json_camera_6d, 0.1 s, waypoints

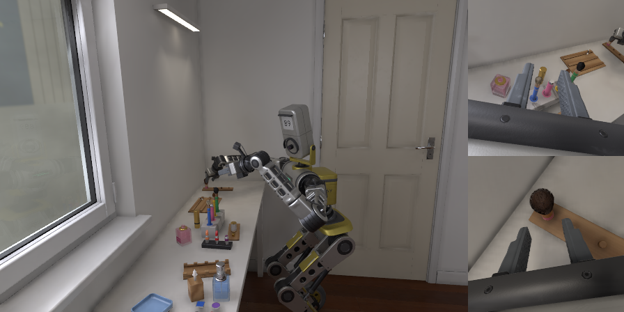R -163 163 2111, -38 63 68, 80 -15 58, 41. L -40 67 1333, -67 24 70, 68 -17 71, 32. Base. Camera 678, -3 -98 -21
{"right": {"position": [-0.163, 0.163, 2.111], "rotation": [-0.466, -0.764, 0.446, 0.800, -0.148, 0.581], "gripper": 0.041}, "left": {"position": [-0.040, 0.067, 1.333], "rotation": [-0.291, -0.955, 0.050, 0.685, -0.171, 0.708], "gripper": 0.032}, "base": [0.000, 0.000, 0.000]}

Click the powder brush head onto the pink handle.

{"right": {"position": [-0.170, 0.173, 2.122], "rotation": [-0.467, -0.764, 0.445, 0.799, -0.148, 0.583], "gripper": 0.041}, "left": {"position": [-0.040, 0.067, 1.334], "rotation": [-0.291, -0.956, 0.049, 0.685, -0.173, 0.708], "gripper": 0.032}, "base": [-0.001, 0.000, 0.000]}
